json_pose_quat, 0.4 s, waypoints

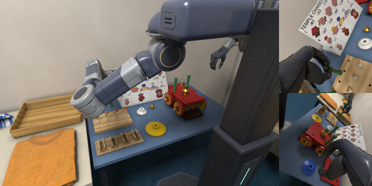R 423 -420 243, 0 0 -100, 0 100 0, 39, tips 15 20 124, 24 74 126, 7 73 125, -10 41 66, -22 39 59. L 501 348 166, 0 1 -100, -83 55 0, 16, tips 15 -30 124, 24 -61 125, 6 -62 124, -10 -41 57, -21 -40 52. Base. Camera -343 458 625, 82 -30 -49, -35 -94 -2
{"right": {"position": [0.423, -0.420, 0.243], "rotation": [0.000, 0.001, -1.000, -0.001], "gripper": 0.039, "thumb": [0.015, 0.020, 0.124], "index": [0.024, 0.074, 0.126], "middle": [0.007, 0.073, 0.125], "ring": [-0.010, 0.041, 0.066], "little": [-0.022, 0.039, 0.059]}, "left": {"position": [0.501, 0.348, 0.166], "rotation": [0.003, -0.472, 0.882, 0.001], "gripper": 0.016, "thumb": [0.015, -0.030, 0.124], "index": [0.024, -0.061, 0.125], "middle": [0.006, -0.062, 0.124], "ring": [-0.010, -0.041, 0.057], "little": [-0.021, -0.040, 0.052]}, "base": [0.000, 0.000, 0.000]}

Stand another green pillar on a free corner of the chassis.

{"right": {"position": [0.424, -0.420, 0.242], "middle": [0.007, 0.074, 0.126]}, "left": {"position": [0.472, 0.258, 0.205], "rotation": [-0.001, -0.410, 0.912, 0.001], "gripper": 0.001, "thumb": [0.017, -0.050, 0.117], "index": [0.022, -0.051, 0.122], "middle": [0.006, -0.052, 0.120], "ring": [-0.011, -0.042, 0.056], "little": [-0.022, -0.042, 0.051]}}
